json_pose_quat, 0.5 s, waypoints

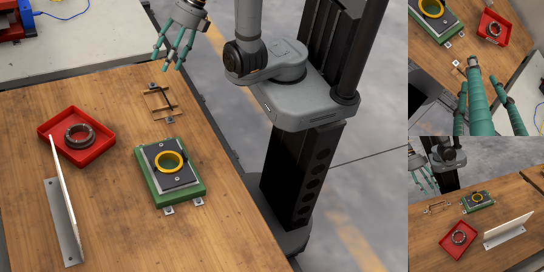R 394 -142 188, 49 18 -85, 87 1 50, 75. Base. Camera 820 1041 1209, -30 -61 -73, -92 38 6
{"arm": {"position": [0.394, -0.142, 0.188], "rotation": [0.120, 0.662, 0.699, 0.243], "gripper": 0.075}, "base": [0.000, 0.000, 0.000]}

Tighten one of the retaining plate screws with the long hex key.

{"arm": {"position": [0.360, -0.167, 0.071], "rotation": [0.119, 0.663, 0.698, 0.242]}}
